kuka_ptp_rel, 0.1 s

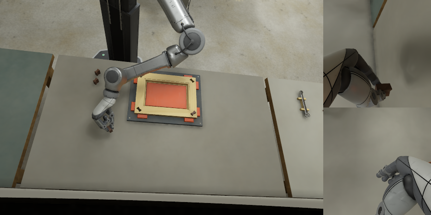R joints 38 23 -35 131 -11 -59 140, 608 -10 558, 44 88 17, 89 -45 2, 104, tips 9 -10 133, 25 112 135, 7 113 135, -11 113 131. L joints 18 65 -56 107 -10 -53 40, 601 442 88, 33 60 -73, -89 46 -2, 0, tips 17 -40 134, 18 -58 135, 7 -49 68, -11 -47 60. Torso joints 884. Base. Camera 772 671 955, -40 -9 -91, -49 86 14

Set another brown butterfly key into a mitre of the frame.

L: PTP_REL {A1 -2.53, A2 1.48, A3 0.39, A4 2.43, A5 -1.40, A6 -1.86, A7 1.66}
L: GRIP(0.4)
